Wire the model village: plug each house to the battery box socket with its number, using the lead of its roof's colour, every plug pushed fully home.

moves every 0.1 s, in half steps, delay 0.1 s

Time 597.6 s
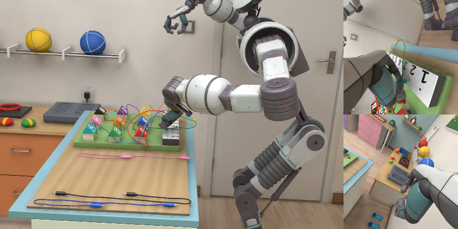C517 R505576897500600500400500508008t524539634i526579635m509555593e621571949 L499655715451584524455500411000t525455633i527428636m509445580e592591606

L513500493t501493497i501507496m500500499e518504498
L513500493i501508496e522516501
L511502493t502492496e520518502
Le512510501
hold
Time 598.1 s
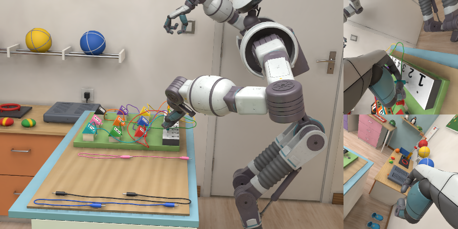C517 R505576897500600500400500508008t524539634i526579635m509555593e621571949 L501655714451584524455500411000t525455633i527428636m509445579e596594606

Lt500493497
L500500500t500494497i501507496
Lt500493497
Lt500495498i501505497
Lt500496499i501504498
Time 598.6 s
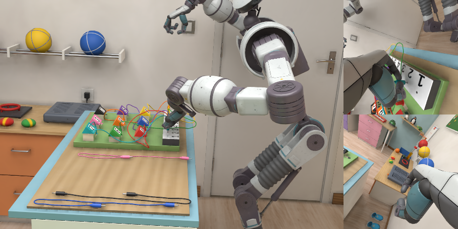C517 R505576897500600500400500508008t524539634i526579635m509555593e621571949 L501655714451584524455500411000t525455633i527428636m509445579e596594606

Lm500500501
Lt500496498
hold
hold
hold
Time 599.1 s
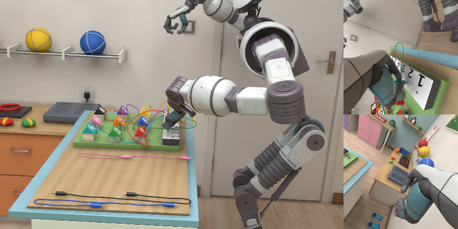C517 R505576897500600500400500508008t524539634i526579635m509555593e621571949 L502655714451584524455500411000t524455633i527428636m509445580e596594606

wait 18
L500502500t501495498i501505497m500500501
Lt501492496i501509495m500500502
L500508500t502489495i502511494m500500501
L500514498m500500499
L498518498t502488494i503513493
L498518498t502485493i503515492m500500498
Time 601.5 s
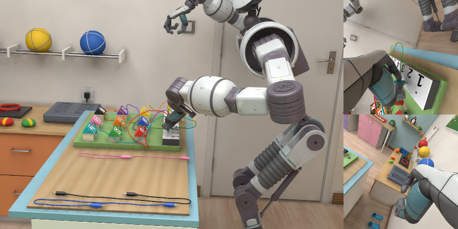C517 R505576897500600500400500508008t524539634i526579635m509555593e621571949 L502656714451584524455500411000t524455633i527428636m509444580e596594606

L498514498t503483491i503517490
L500508498t504481490i503519488
L500500498t504479488i503521486e500494498
L500492500t505477487i505523485
L500492500
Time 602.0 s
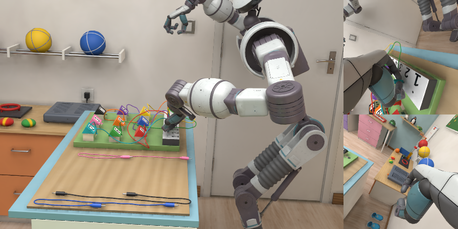C517 R505576897500600500400500508008t524539634i526579635m509555593e621571949 L501658713451584524455500411000t523454633i527427637m509444579e596593606

Li504524484
Lt504477486
hold
hold
hold
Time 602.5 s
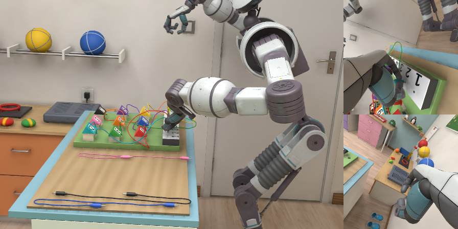C517 R505576897500600500400500508008t524539634i526579635m509555593e621571949 L501657713451584524455500411000t524453633i528427637m509444579e596593606

L502500498
L500506498
L500512498
L500518496
L500522496
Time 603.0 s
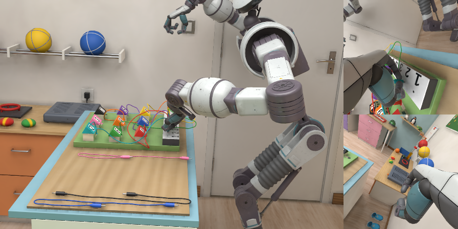C517 R505576897500600500400500508008t524539634i526579635m509555593e621571949 L501658713451584524455500411000t522453633i528427637m509444579e596593606

hold
hold
L500502498
L500494498
L500492498
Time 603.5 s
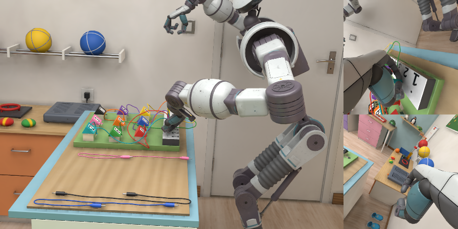C517 R505576897500600500400500508008t524539634i526579635m509555593e621571949 L501659713452584524455500411000t522453633i528427637m509444579e596594606

hold
hold
L500498498
hold
hold
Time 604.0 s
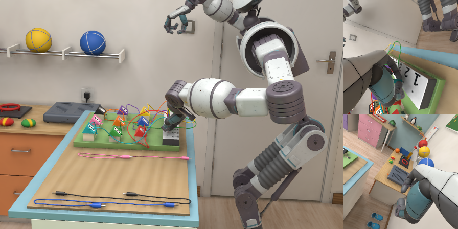C517 R505576897500600500400500508008t524539634i526579635m509555593e621571949 L501658713451584524455500411000t522452633i528427637m509444579e596594606

hold
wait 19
L500490498t505479488i504524484
L500480498t505483490i503521487
L498474500t504486493i502518490
L498476504t504488494i502515491m500500499e492484497
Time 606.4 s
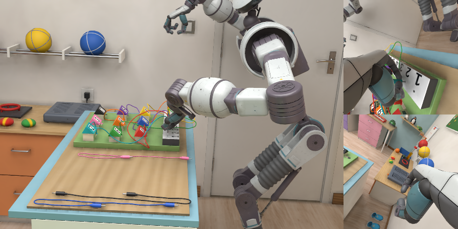C517 R505576897500600500400500508008t524539634i526579635m509555593e621571949 L501655713451584524455500410000t522453633i528427637m509444579e596594606

Lt503492497i502511494m500499498
Lt503496498i502508496
L500500500
Li501507497m500500501
Lt501495498i501506497
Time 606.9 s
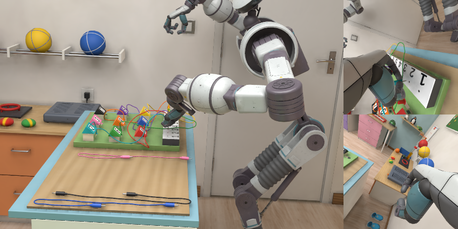C517 R505576897500600500400500508008t524539634i526579635m509555593e621571949 L501653713451584524455500411000t524454634i527428637m509443577e595592606

Lm500501502
Li501505497
L500496500498496496500
L500492496495488489500m500500501
L499492494494480483500
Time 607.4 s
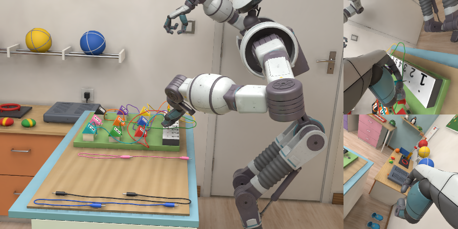C517 R505576897500600500400500508008t524539634i526579635m509555593e621571949 L501653713453585523457500410000t524454634i527428637m509444579e594590605

L499498494493474477500
L499502494493472475500
L499502494493474475500m500500501
L499502494493474475500t501494497i501506496m500501500
L499502494495474473500t501495497i501505497
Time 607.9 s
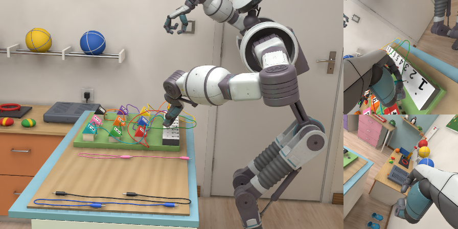C517 R505576897500600500400500508008t524539634i526579635m509555593e621571949 L501653711467594508478500402000t524454634i527428637m509444580e585573605

L499504494497472473500t501494497i501506497m500500499
L501504494499472474500i501507497
L501504494499472474500i501506497m500499499
L501502494501474474500t500496498i500505497
L499502494503474474500t501495498m500500501
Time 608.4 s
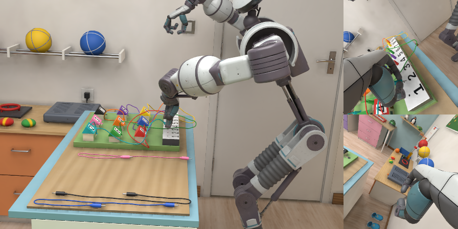C517 R505576897500600500400500508008t524539634i526579635m509555593e621571949 L502654709489599500503500400000t524454633i527428637m509444579e577559607

L499504492503474474500
L499504492503472474500
L499504492505472474500
L501504494507472475500m500500501
L501506492509474475500
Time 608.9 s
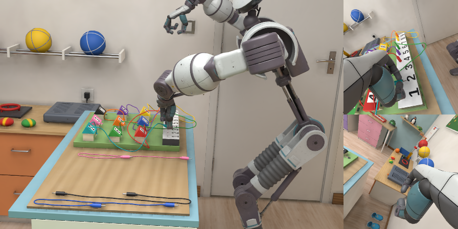C517 R505576897500600500400500508008t524539634i526579635m509555593e621571949 L503655707512599503526500404000t524454634i527428636m509444580e574556608

L501506492509474475500
L501508494511472475500
L499508494511472477500
L501510494513472477500
L499510494514474480500
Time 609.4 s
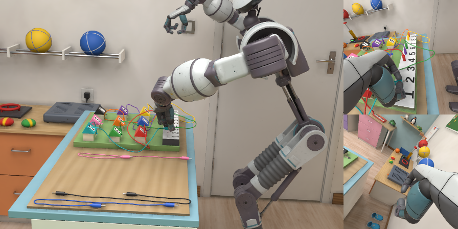C517 R505576897500600500400500508008t524539634i526579635m509555593e621571949 L504656706531594517549500413000t524454634i527428636m509444581e577561607

L500514496514476482500
L500520496510484487500
L500522498i501505498
L500518502500498498500t500498499i500502499
Lt500501500i500499500
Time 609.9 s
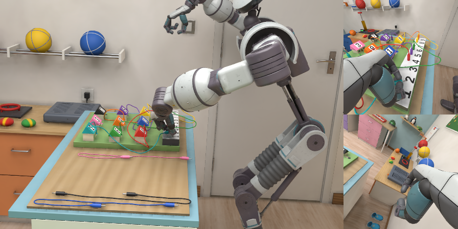C517 R505576897500600500400500508008t524539634i526579635m509555593e621571949 L505660706538588530561500421000t524454634i527428637m509444581e577563607

hold
Lt500501500i500499500
Lt500501500i500499500
Lt500502500i500498500
Lt500505500i499495500
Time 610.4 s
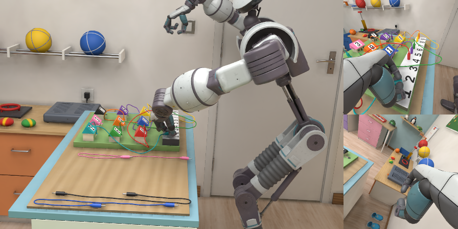C517 R505576897500600500400500508008t524539634i526579635m509555593e621571949 L504661706538588529561500421000t524456633i527427636m509444581e577563607

Lt500505500
Lt500503500
Li500499500
Li500501500
Lt500499500i500501500
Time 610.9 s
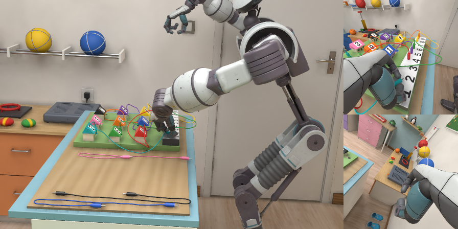C517 R505576897500600500400500508008t524539634i526579635m509555593e621571949 L505661706538588529561500421007t523461634i526422636m509444581e577563607

hold
hold
hold
L498498496498492502500t500502500i500498500m500501504e535538492
L499498494495486505500i500499499m500501507
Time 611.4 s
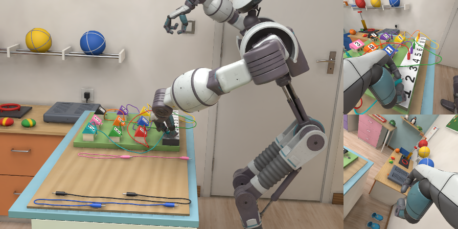C517 R505576897500600500400500508008t524539634i526579635m509555593e621571949 L504661706538588529561500421006t524460634i526423636m509444581e579565606

L501498494495480507500m500500507e596634489
L499498494493474509500m500500507
L497500492489468509500m500500505e592616507
L493498491487466511500t501500500e574576509
L493498491487468511500m500500502e555546508
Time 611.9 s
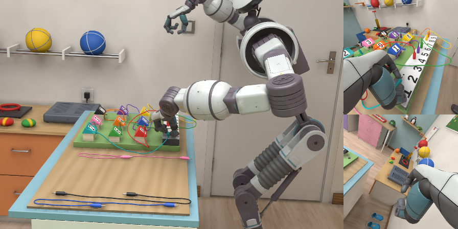C517 R505576897500600500400500508008t524539634i526579635m509555593e621571949 L503661704525592530577500436008t523462634i526422636m509446591e601593606

L497500494491478507500e534520504
Li500501500
hold
Lt500498500i500502500
Lt500495500i501505500
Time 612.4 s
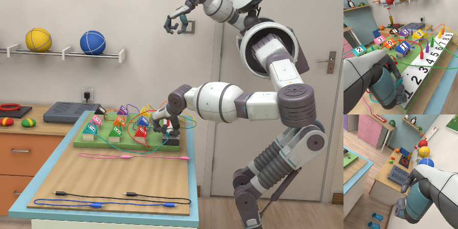C517 R505576897500600500400500508008t524539634i526579635m509555593e621571949 L502660703518594529584500447008t524462634i526422636m509446593e605596606

Lt500500499i501505500
Li501505500
Lt500500499i500501499
L500500500t500497500i500501499m500500497
Lt500496500m500501496
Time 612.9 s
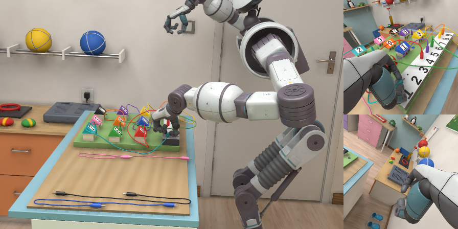C517 R505576897500600500400500508008t524539634i526579635m509555593e621571949 L502660703518594529584500446004t524461633i527427635m509446593e605596606

hold
Li500501499m500500496
Li500502499
hold
Lm500500499
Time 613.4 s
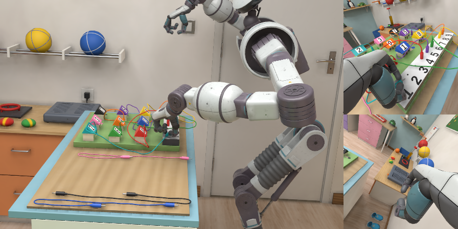C517 R505576897500600500400500508008t524539634i526579635m509555593e621571949 L502660703518594529584500446001t524458633i527428635m509446587e605596606

Lt500498499i500501500
Lm500500499
L501500506
L504500517i500501500
L507500525
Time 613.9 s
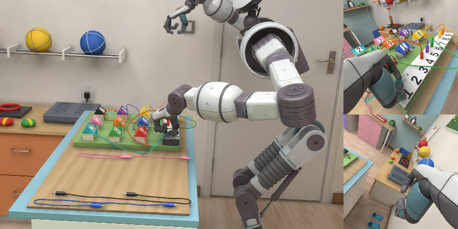C517 R505576897500600500400500508008t524539634i526579635m509555593e621571949 L502660704518594529584500446000t524457633i527428635m509446585e604595606

L507500529i500502500
L508500531
L507500529
L504500517t500498500
L500500500
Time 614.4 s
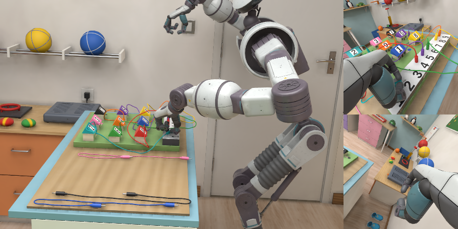C517 R505576897500600500400500508008t524539634i526579635m509555593e621571949 L504660711518594528584500446000t524457633i527429635m509446585e599591605

L499500494t500499500
Lt500500499i500500499
Lt500501500i500499500
Lt500502500
Lt500502500i500498500
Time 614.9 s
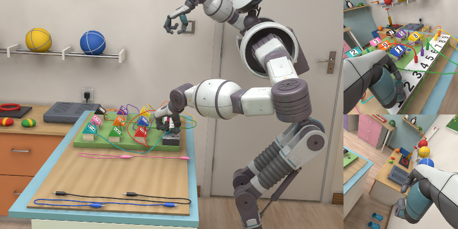C517 R505576897500600500400500508008t524539634i526579635m509555593e621571949 L504660711518594529584500446000t524457633i527428635m509446585e600592606

Lt500503500i500498500
Lt500505500i499494500m500500501
Li499494500m500500504
Lt500502500m500500506
Lm500500505
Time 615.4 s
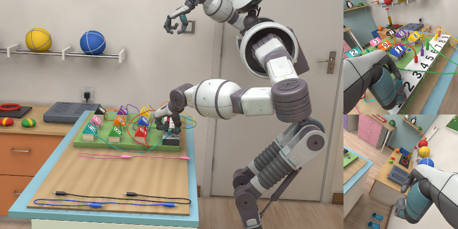C517 R505576897500600500400500508008t524539634i526579635m509555593e621571949 L504660711518594529584500446008t524463633i526422635m509446588e600592606

Lm500500503
Lm500500502
hold
hold
L501500494504486496500
L501500490509472495500
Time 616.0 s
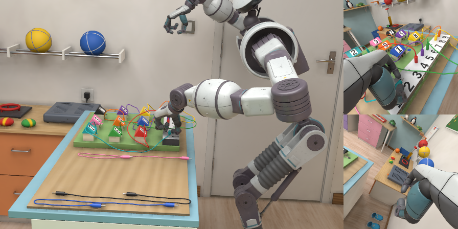C517 R505576897500600500400500508008t524539634i526579635m509555593e621571949 L504660710518594530586500449009t524462633i526421635m509446593e601593606

L504502486511464495500
L501500488510464497500
L501502488510464497500
L501502490510464497500
L501504490510464497500
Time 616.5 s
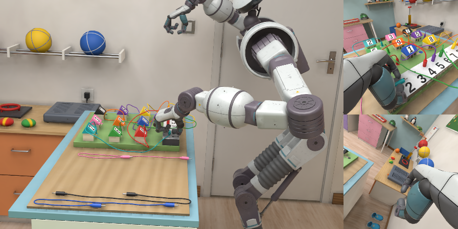C517 R505576897500600500400500508008t524539634i526579635m509555593e621571949 L504660708509590543598500478009t524462633i526421635m509446593e617609611

L501504488510466499500
L503504492506478499500
L502504498
hold
hold
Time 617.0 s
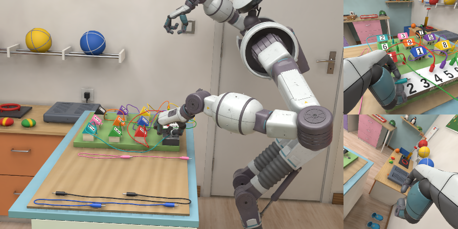C517 R505576897500600500400500508008t524539634i526579635m509555593e621571949 L504661707503587548600500494009t524462633i526421635m509446593e625617615

hold
hold
hold
hold
hold
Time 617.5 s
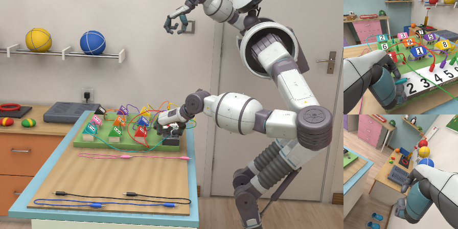C517 R505576897500600500400500508008t524539634i526579635m509555593e621571949 L504661707503588548600500494008t524462633i526421635m509446593e625617615

hold
Lt500501501
Lt500499500i500502500
Lt500496500i501505500
hold
Lt500496500i501505500
Li500505500
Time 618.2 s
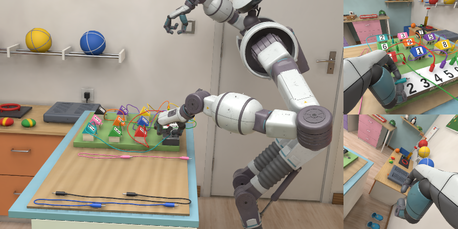C517 R505576897500600500400500508008t524539634i526579635m509555593e621571949 L504661707503588548600500494003t524459633i527426635m509446593e625617615

Lt500498500i500505500
Lt500497500i500502500
Lt500500499i500501499
Lt500498498i501502498m500500497
Lm500501496
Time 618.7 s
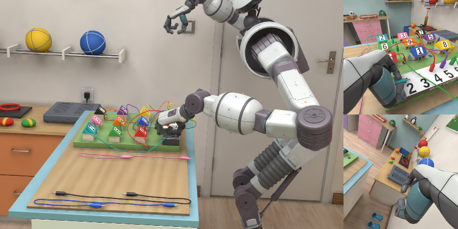C517 R505576897500600500400500508008t524539634i526579635m509555593e621571949 L504661707503588548600500494000t524458633i527429635m509446593e625617615

Lt500497499i500503499
Lm500500496
Li500503499m500500496
Lm500500496
Lm500500496
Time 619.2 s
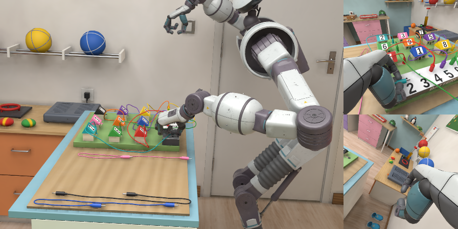C517 R505576897500600500400500508008t524539634i526579635m509555593e621571949 L504661707503588548600500494000t524457632i527430635m509446586e625617615

hold
L500496500t501495499i501505498m500499497
L500490500t501493498i501507497
L500484500496504502500m500499497
L498482502492512501500t501493497i501507497
